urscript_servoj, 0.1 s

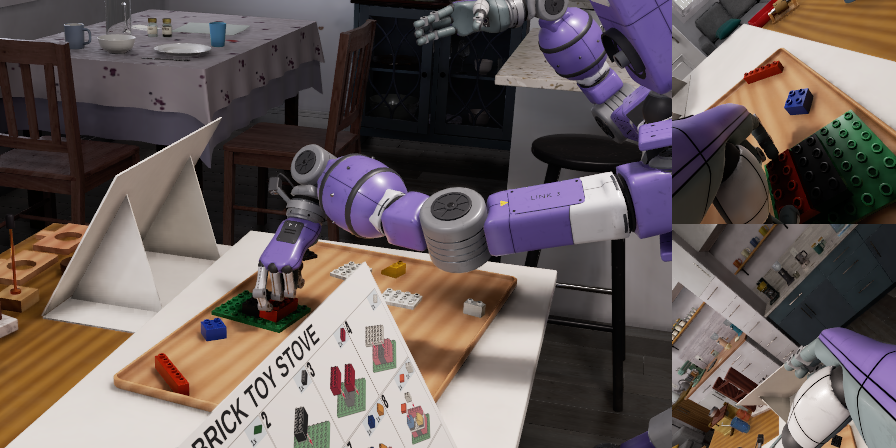R joints 76 71 3 116 -83 62 -91, 494 -249 417, 28 94 -20, 94 -31 -12, 96, tips 15 -12 123, 21 106 124, 4 106 125, -13 107 122. L joints 106 14 -65 55 30 -110 106, 659 190 28, -2 -2 -100, -19 -98 2, 34, tips 15 -14 108, 16 -81 109, 6 -45 64, -10 -42 56. Torso joints 324. Base. Camera 189 1570 680, 25 -91 -33, -96 -28 3
servoj([1.3339, 1.2408, 0.0546, 2.0178, -1.4467, 1.0897, -1.5817]) # right
rq_move(0) # right
set_thumb([0.015, -0.012, 0.123]) # right
set_index([0.021, 0.106, 0.124]) # right
set_middle([0.004, 0.106, 0.125]) # right
set_ring([-0.013, 0.107, 0.122]) # right
servoj([1.8424, 0.2422, -1.1323, 0.9618, 0.5253, -1.9243, 1.8586]) # left
rq_move(166) # left
set_thumb([0.015, -0.014, 0.108]) # left
set_index([0.016, -0.081, 0.109]) # left
set_middle([0.006, -0.045, 0.064]) # left
set_ring([-0.010, -0.042, 0.056]) # left
set_torso([0.324])
set_base([0.000, 0.000, 0.0000])

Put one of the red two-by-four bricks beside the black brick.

servoj([1.3511, 1.2375, 0.0361, 2.0133, -1.4513, 1.0906, -1.5805]) # right
servoj([1.8206, 0.2439, -1.1307, 0.9519, 0.5287, -1.9018, 1.8603]) # left
rq_move(207) # left
set_thumb([0.015, -0.025, 0.107]) # left
set_index([0.017, -0.069, 0.107]) # left
set_base([0.000, 0.000, 0.0001])
